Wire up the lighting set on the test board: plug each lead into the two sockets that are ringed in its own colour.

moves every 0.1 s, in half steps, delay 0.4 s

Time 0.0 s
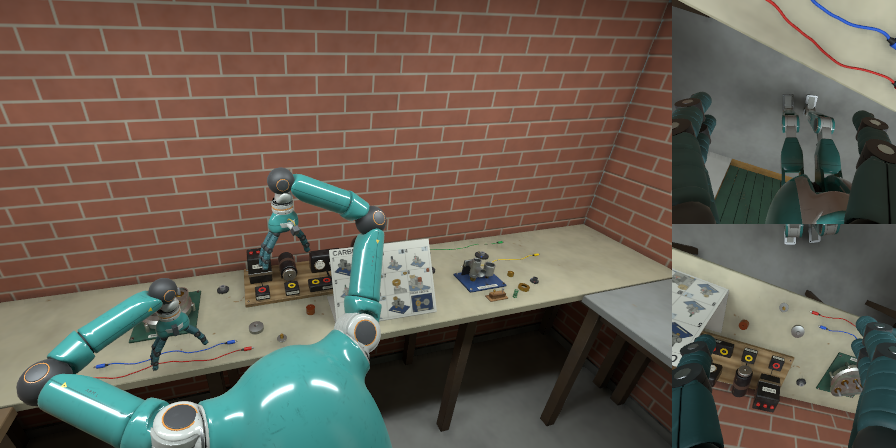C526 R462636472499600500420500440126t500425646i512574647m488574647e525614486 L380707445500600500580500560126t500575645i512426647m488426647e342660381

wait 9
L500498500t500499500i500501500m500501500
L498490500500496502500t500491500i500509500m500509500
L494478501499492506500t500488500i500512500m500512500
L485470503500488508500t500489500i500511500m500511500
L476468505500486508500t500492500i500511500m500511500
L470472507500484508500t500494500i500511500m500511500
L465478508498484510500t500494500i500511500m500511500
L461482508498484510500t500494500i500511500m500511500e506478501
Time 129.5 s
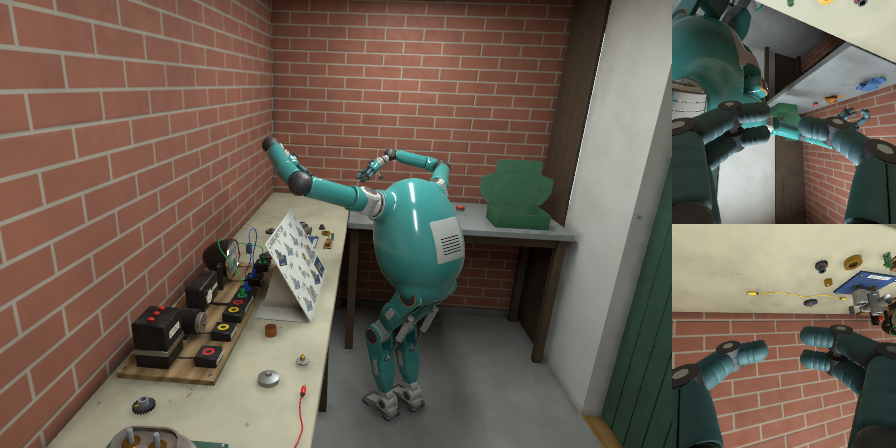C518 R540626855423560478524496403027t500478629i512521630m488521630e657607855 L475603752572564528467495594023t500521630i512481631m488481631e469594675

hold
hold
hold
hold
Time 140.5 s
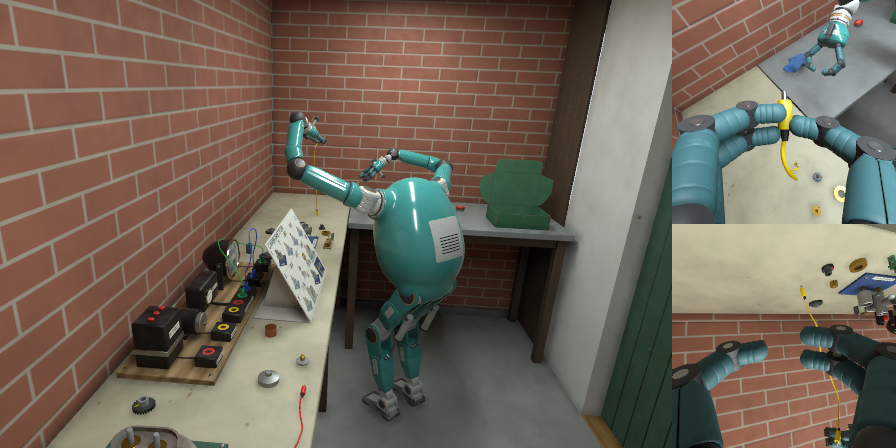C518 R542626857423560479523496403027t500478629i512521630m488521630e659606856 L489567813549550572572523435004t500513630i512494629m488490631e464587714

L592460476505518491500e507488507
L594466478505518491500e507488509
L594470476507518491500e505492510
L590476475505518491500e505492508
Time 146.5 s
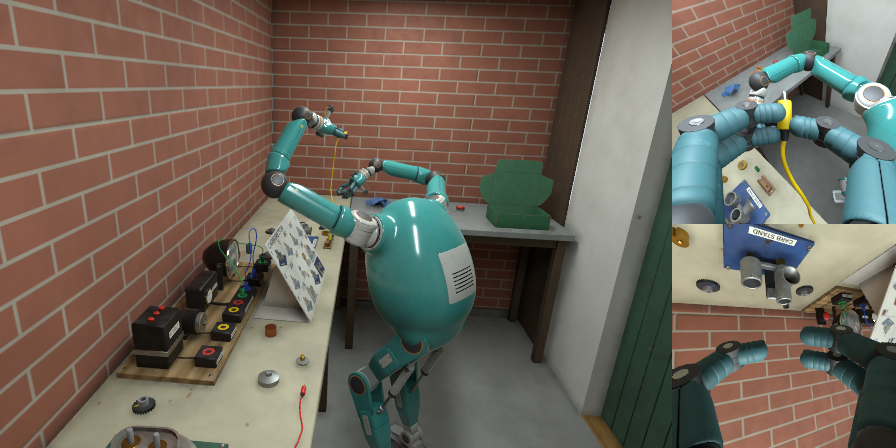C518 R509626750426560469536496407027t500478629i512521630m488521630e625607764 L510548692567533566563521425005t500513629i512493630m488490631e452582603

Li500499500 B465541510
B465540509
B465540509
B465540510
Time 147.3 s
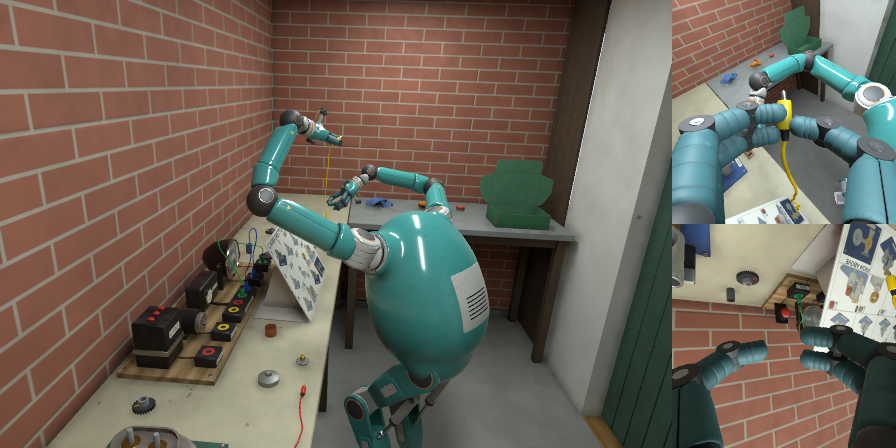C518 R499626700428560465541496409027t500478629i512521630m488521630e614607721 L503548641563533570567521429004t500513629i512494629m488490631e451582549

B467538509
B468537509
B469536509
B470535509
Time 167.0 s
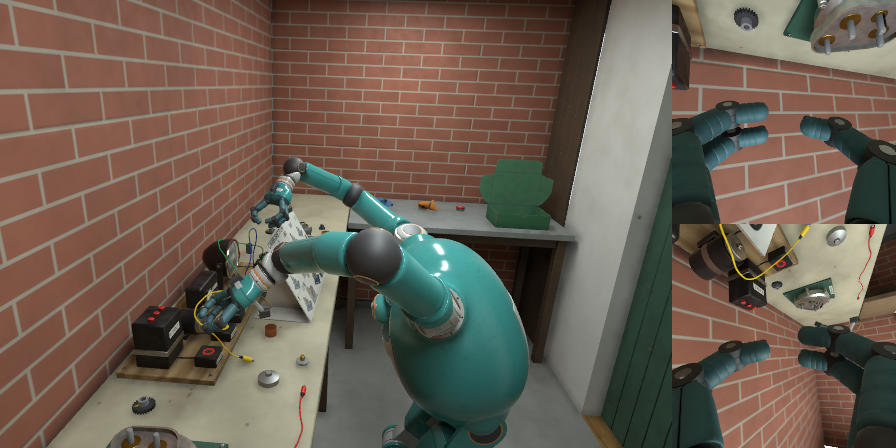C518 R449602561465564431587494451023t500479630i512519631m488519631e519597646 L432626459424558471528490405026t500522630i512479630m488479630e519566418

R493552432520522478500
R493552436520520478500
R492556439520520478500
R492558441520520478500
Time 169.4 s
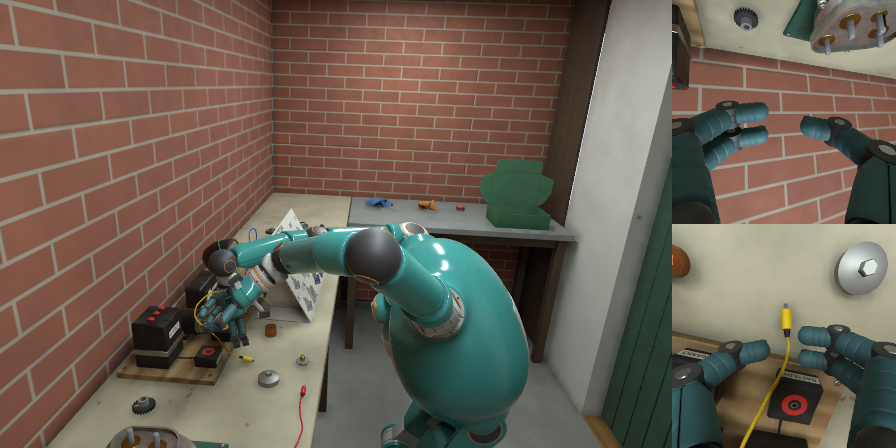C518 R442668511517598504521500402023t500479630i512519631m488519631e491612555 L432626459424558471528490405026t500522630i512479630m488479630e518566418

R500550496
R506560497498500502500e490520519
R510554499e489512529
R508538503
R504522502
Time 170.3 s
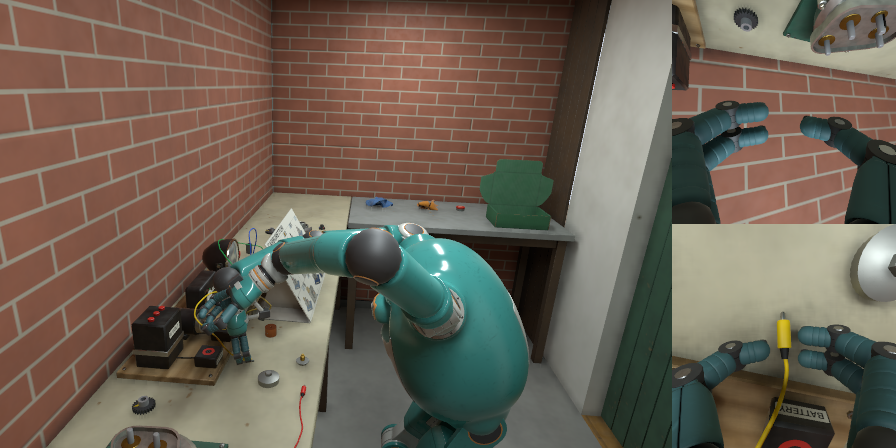C518 R443681511516599503521500402023t500479630i512519631m488519631e489617559 L432626459424558471528490405026t500522630i512479630m488479630e519566418

R502502500t500506500i500495500m500495500
R502502498
R502504498i500495500m500494500
R502506500t500503500i500495500m500494500
R500506500t500502500i500495500m500494500
Rt500503500i500495500
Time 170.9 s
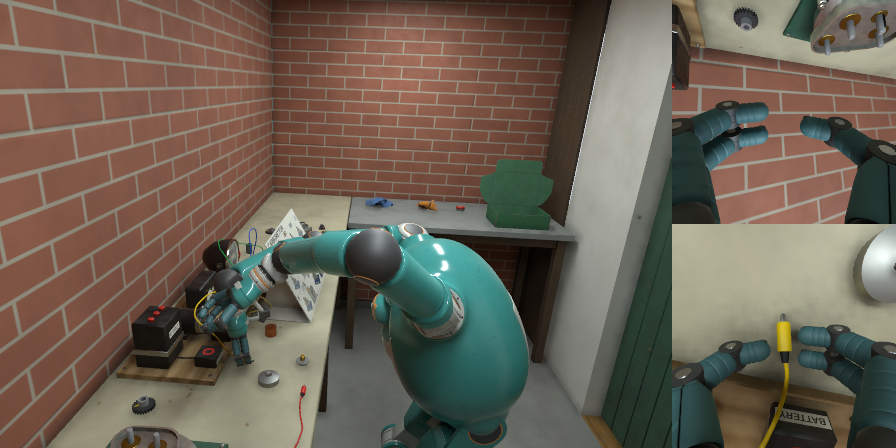C518 R443682511516599503521500402018t500482630i512517631m488517631e488617560 L432626459424558471528490405026t500522630i512479630m488479630e519566418

Rt500499499i500499499m500499499
Rt500501498i500499499m500498498
hold
Rt500502499i500498499
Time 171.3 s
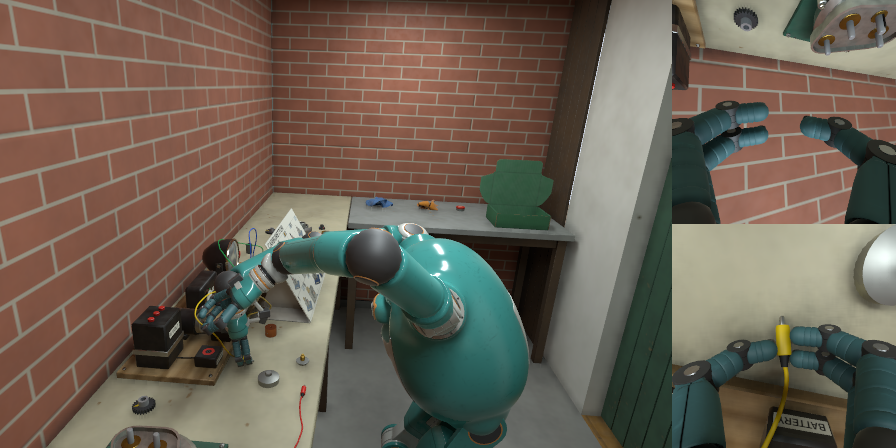C518 R443683511516599503521500402008t500486630i512511631m488511631e489618559 L432626459424558471528490405026t500522630i512479630m488479630e519566418

Rt500501500i500499500
hold
R500492500
R500484502t500502499i500499499m500498499
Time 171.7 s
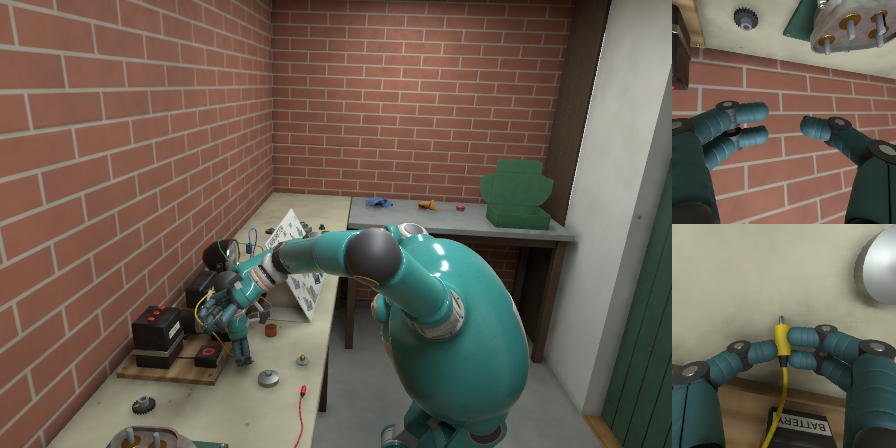C518 R444683511516599503521500402007t500486629i512510630m488510630e489618559 L432626459424558471528490405026t500522630i512479630m488479630e519566418

R500480500
R500478500t500502500m500498500
R500472498i500499500
R500470500
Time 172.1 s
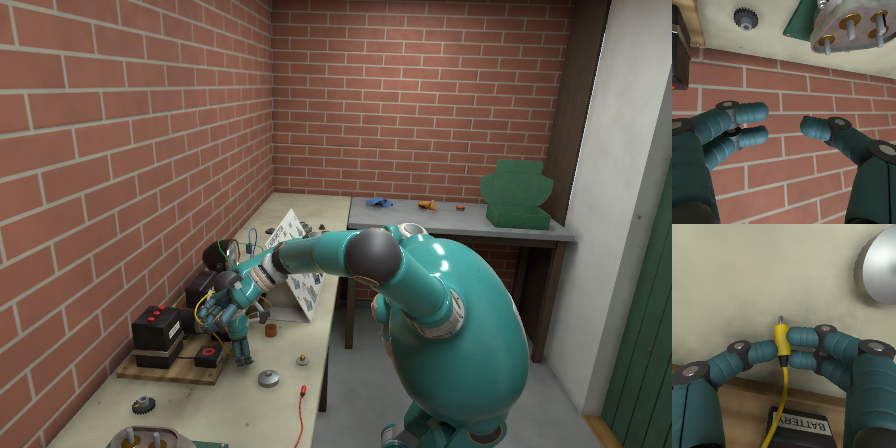C518 R444682511516599503521500402007t500486629i512510630m488510630e488617560 L432626459424558471528490405026t500522630i512479630m488479630e519566418

R500482500t500502499m500497499
R500494500i500499500
hold
hold
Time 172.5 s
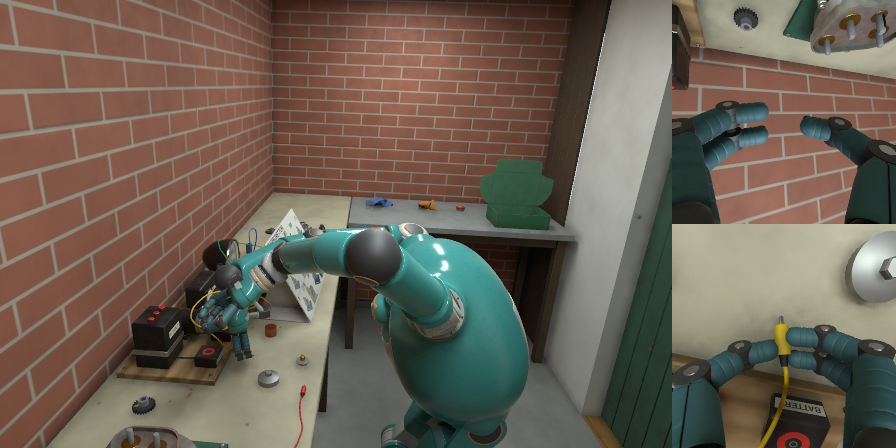C518 R443677511515599503521500402006t500487629i512509630m488510631e489614560 L432626459424558471528490405026t500522630i512479630m488479630e519566418

hold
R500484502499502508500t500503498i500498499m500496498
R500464504496504519500t500504498i500497499
R499446506495506527500m500495498e495436565
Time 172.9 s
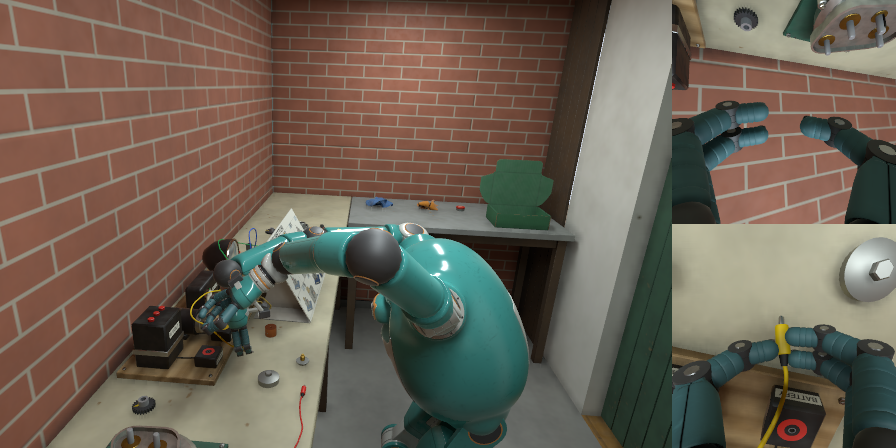C518 R444675511516599503521500402006t500487630i512509630m488510631e489613560 L432626459424558471528490405026t500522630i512479630m488479630e519566418

R497440510493506531500t500505498
R492438515491506533500
R486440520491506533500t500504498
R481444526493506533500t500502499i500501501m500496498
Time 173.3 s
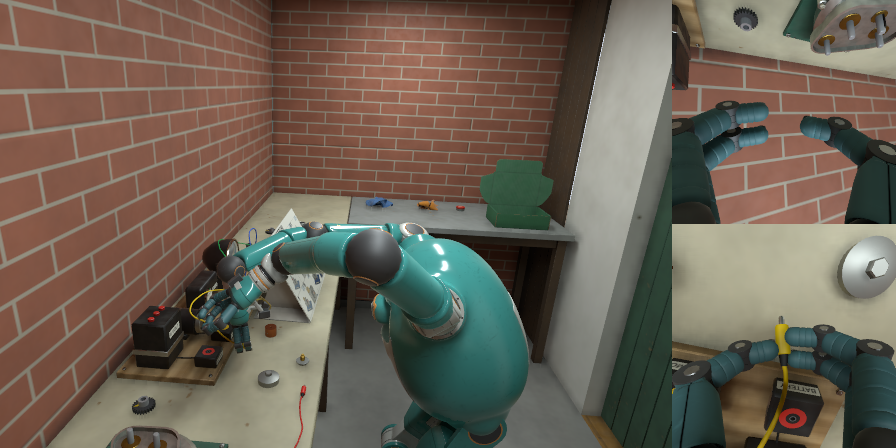C518 R443670511506600501519500402005t500487630i512508630m488510631e487605569 L432626459424558471528490405026t500522630i512479630m488479630e519566418

R477450533493506533500
R472458539495506533500
R466468544496506535500t500501499
R461482548496506535500i500502501e513478551
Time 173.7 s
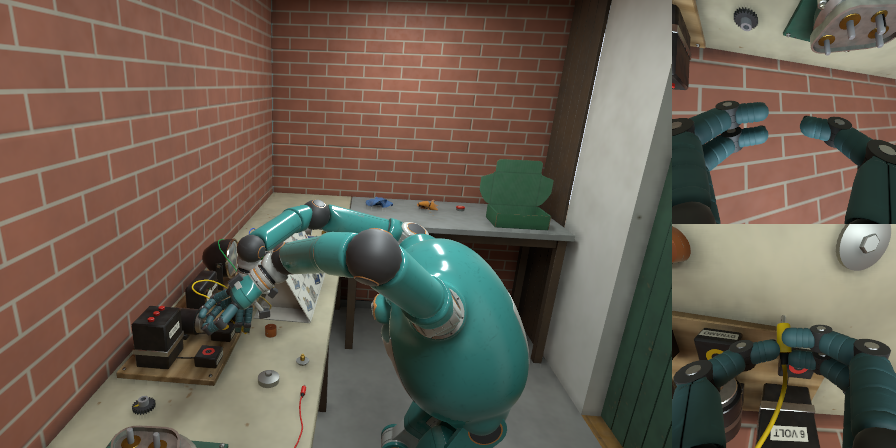C518 R441657515481598496515499401004t500488630i512506629m488510632e489593582 L432626459424558471528490405026t500522630i512479630m488479630e519566418

R459494551496506535500m500497498e513484549
R459508551496506535500
R463526548498508534500
R470540539498508534500i500499500
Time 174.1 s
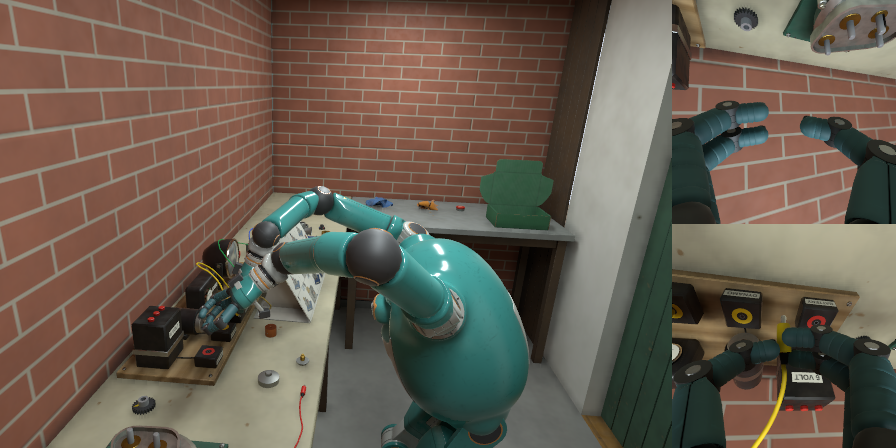C518 R434649523457590494510498401004t500487630i512507630m488510632e492587594 L432626459424558471528490405026t500522630i512479630m488479630e519566418

R477550529497506532500t500502499m500497498
R488546515497504526500
R495534507498502518500
R498518502499502510500
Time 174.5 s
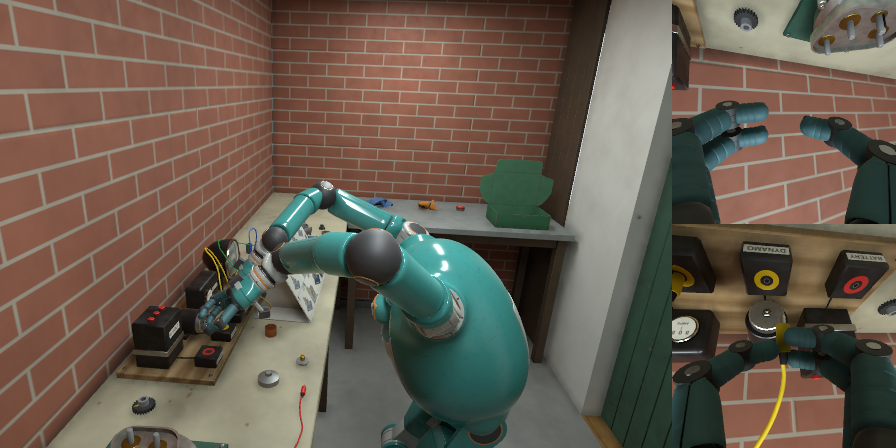C518 R425651534435576495506498400005t500487630i512508630m488510631e493589602 L432626459424558471528490405026t500522630i512479630m488479630e519566418

hold
Ri500501500
hold
hold
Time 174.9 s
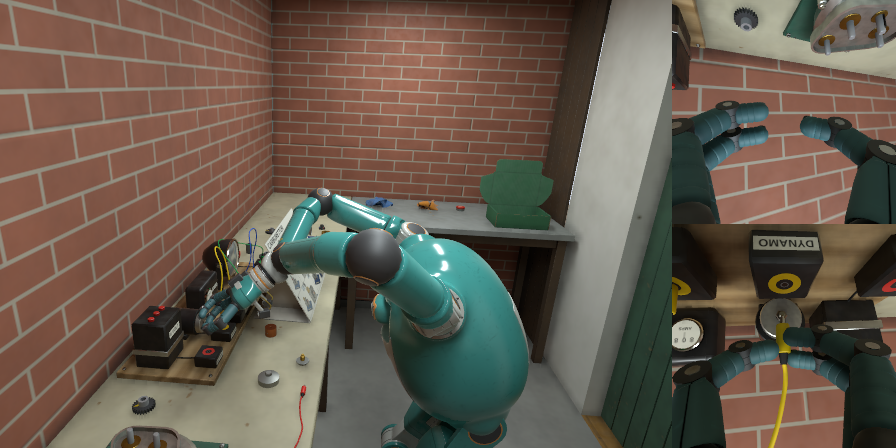C518 R422660537423563496504497400005t500487630i512507630m488510631e491595604 L432626459424558471528490405026t500522630i512479630m488479630e519566418

hold
Ri500499500m500496498
hold
hold
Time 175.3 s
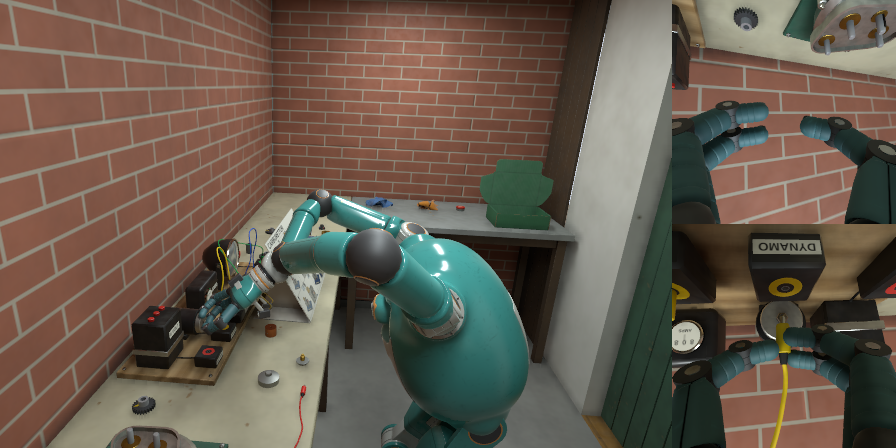C518 R422660537422563496503497400005t500487630i512508630m488510631e491595604 L432626459424558471528490405026t500522630i512479630m488479630e519566418

hold
hold
hold
hold
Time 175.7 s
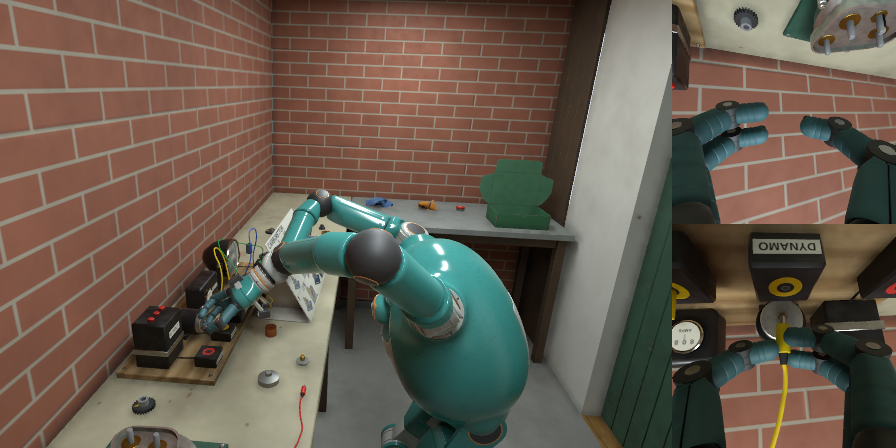C518 R422660537422563496503497400005t500487630i512508630m488510631e491595604 L432626459424558471528490405026t500522630i512479630m488479630e519566418

R503510494506500495500
R505518489509500491500m500497498
R505522491507500493500
R502522498
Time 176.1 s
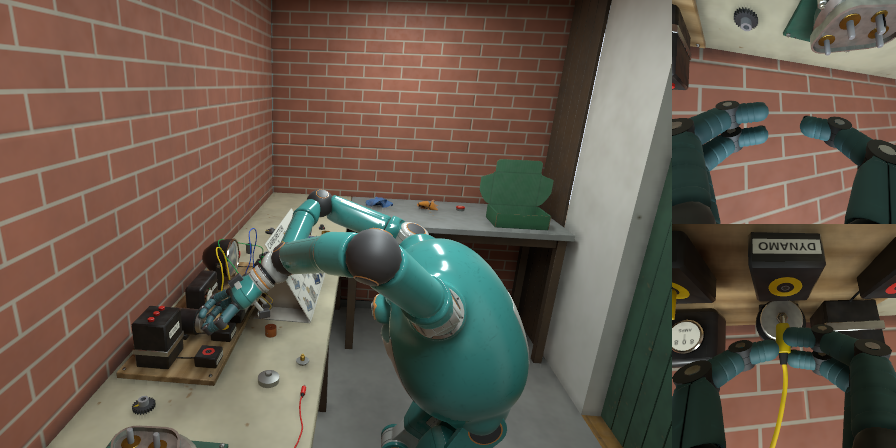C518 R422660537422563496503497400005t500487630i512507630m488510631e491595604 L432626459424558471528490405026t500522630i512479630m488479630e519566418

R500520500
R500514500
R500512500
R500510500
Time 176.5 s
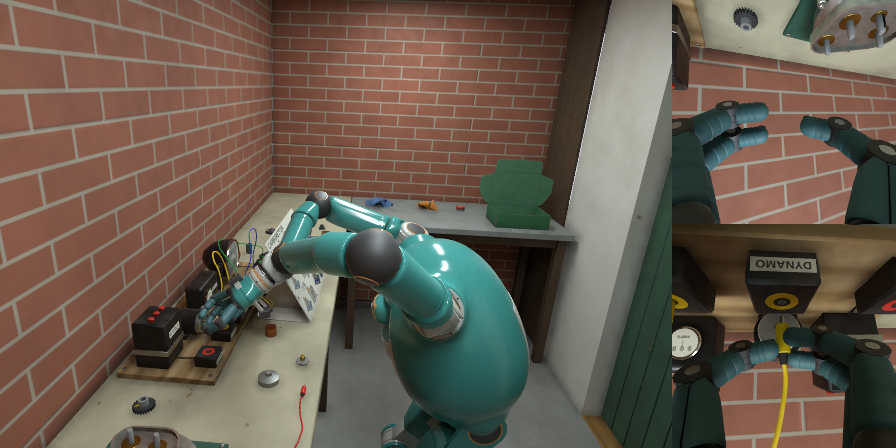C518 R423664535425566499503502400005t500487630i512507630m488510631e490596600 L432626458424558471528490405026t500522630i512479630m488479630e519566418

R500506500
hold
hold
Rm500496498
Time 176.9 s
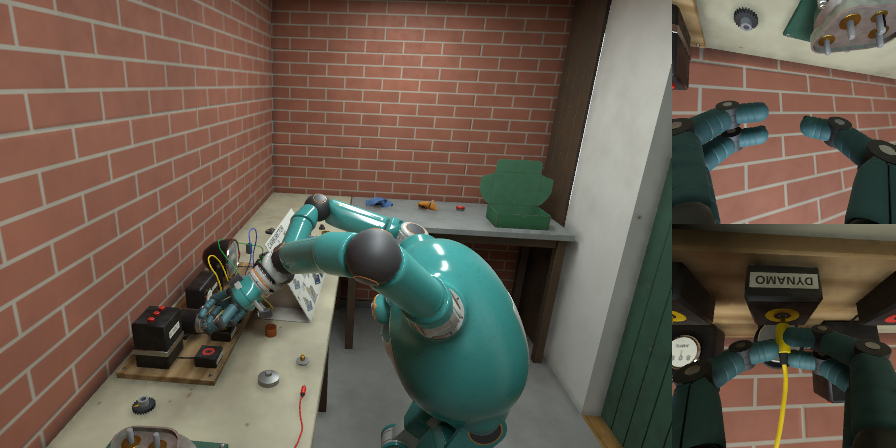C518 R423666535425566499503502400005t500487630i512507630m488510631e489598600 L432626459424558471528490405026t500522630i512479630m488479630e519566418

hold
hold
R500504502t500504498m500495498
R498504504t500508496i500496498m500492496
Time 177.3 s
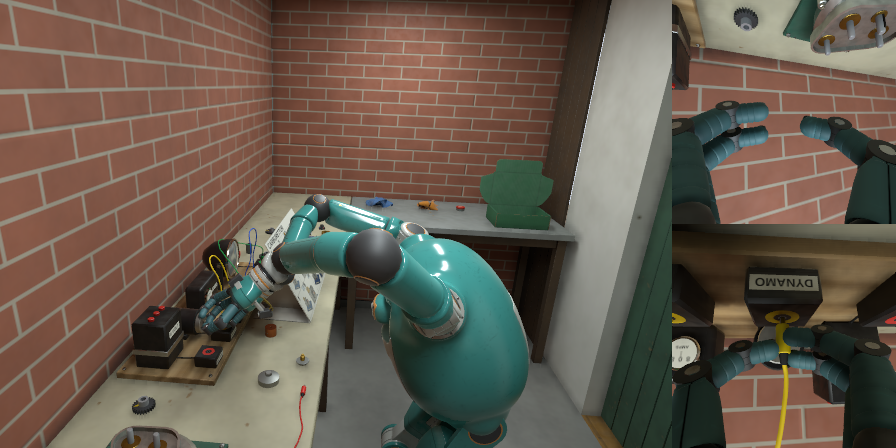C518 R423667535425566499503502400005t500487630i512507630m488510631e489598600 L432626459424558471528490405026t500522630i512479630m488479630e519566418

R498508504t500512492i500492495m500488493
R498512504t500514491i500491495m500486492e500500498
R500516504
R502516502
R502520500m500484491
R500520498
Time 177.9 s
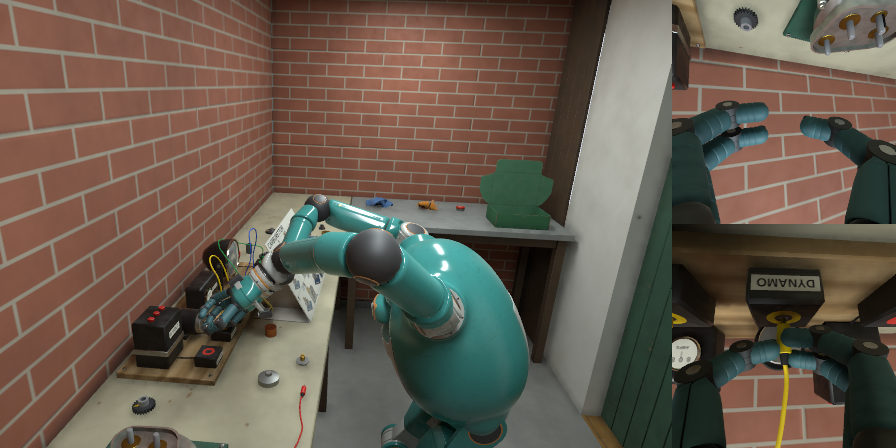C518 R423667536425566499503502400001t500489629i512502627m488511631e489598600 L432626459424558471528490405026t500522630i512479630m488479630e519566418

R498522498
R496518498
R498520500
R500522502
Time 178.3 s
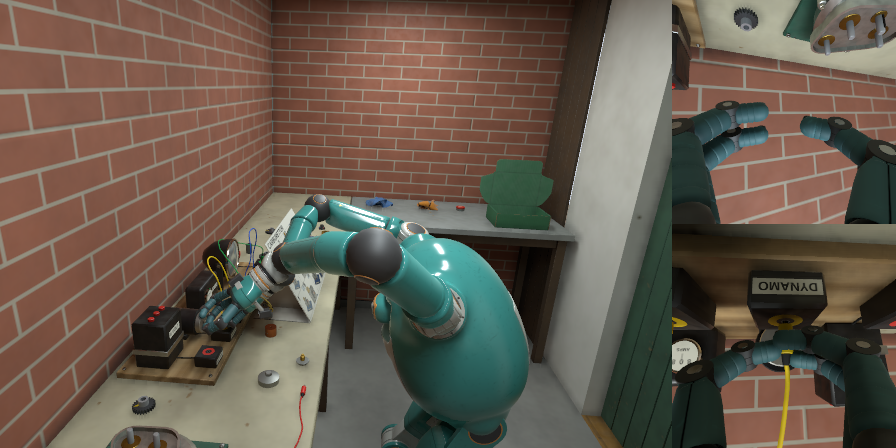C518 R423668536425566499503502400000t500489629i512500626m488511631e489599600 L432626459424558471528490405026t500522630i512479630m488479630e518566418

R500524502
Rm500485493
hold
hold
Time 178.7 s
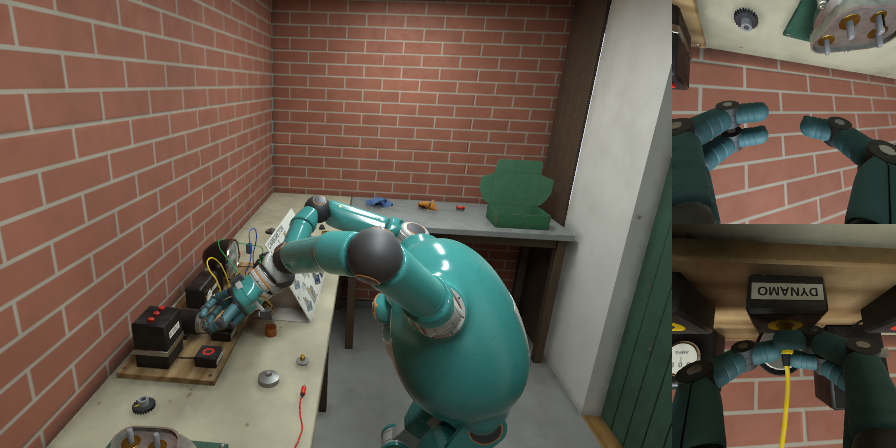C518 R423669536424565499503502400000t500489629i512500626m488511631e489599600 L433626459423558471528490405026t500522630i512479630m488479630e518566418

R500518502t500507496i500499500m500492497
R500512502t500500501i500499500m500499500
R500506502t500498500i500502500m500501500
R500498502t500497500i500503500m500503500
R502492504t500496500i500505500m500504501
R506484503t500492500i500513502m500508500
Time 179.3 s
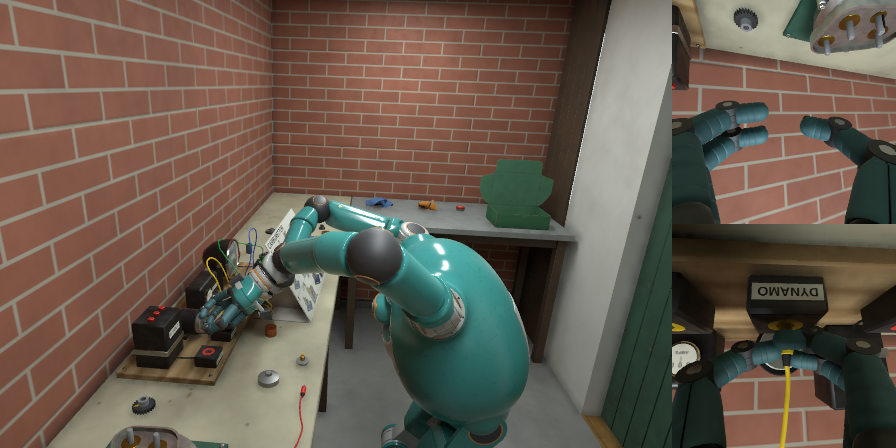C518 R423669536424565499503502400000t500489629i512500626m488511631e489599600 L433626459424558471528490405026t500522630i512479630m488479630e518566418

R514472501t500492500i500516503m500510499
R520466500i500514503m500506499
R534464502i500509503m500502500
R543466504e513466513
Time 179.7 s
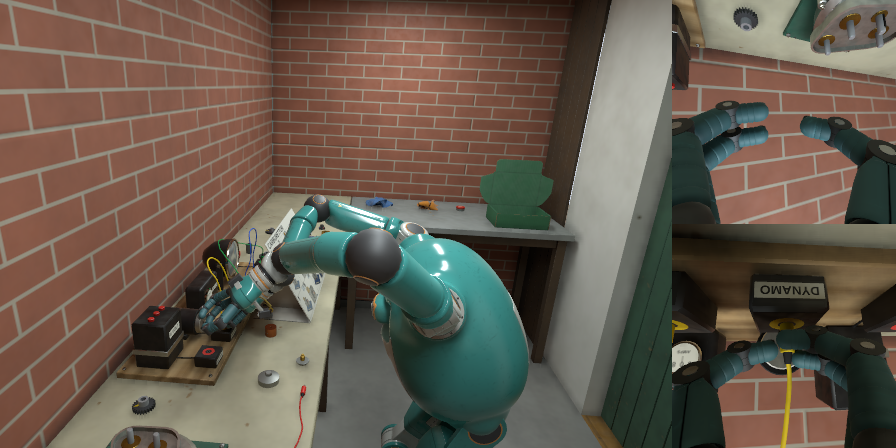C518 R423667537425566499503502400009t500484629i512506626m488516631e490598601 L432626459424558471528490405026t500522630i512479630m488479630e519566418

R528478503
R510494501
Rt500500501i500501500
hold
